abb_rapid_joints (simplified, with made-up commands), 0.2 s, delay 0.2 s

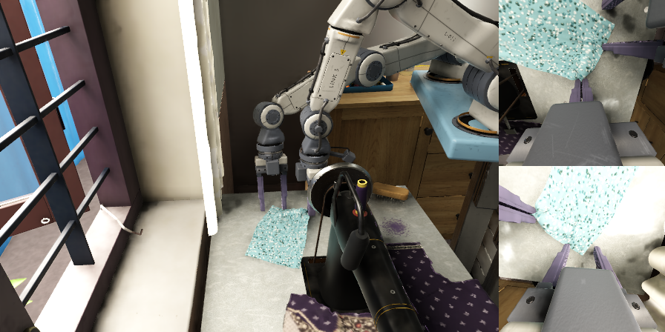R joints -37 88 25 16 63 -78, 748 243 774, -8 24 -97, 95 31 0, 47. L joints 13 47 118 -1 15 5, 645 267 791, 0 0 -100, 29 -96 0, 1. Torso joints 711. Camera 607 1004 1349, 22 -84 -50, -97 -23 -4
T_ROB_R: MoveAbsJ [-37.1,87.5,25.4,15.7,63.3,-77.7], v10, fine, tool0;
T_ROB_R: g_MoveTo 47.0;
T_ROB_L: MoveAbsJ [12.6,47.4,118.0,-0.6,14.7,5.0], v10, fine, tool0;
T_ROB_L: g_MoveTo 1.4;
Set_torso [711.1];

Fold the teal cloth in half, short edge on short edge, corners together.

T_ROB_R: MoveAbsJ [-37.1,87.6,25.5,15.8,63.1,-77.8], v10, fine, tool0;
T_ROB_R: g_MoveTo 6.8;
T_ROB_L: g_MoveTo 0.0;
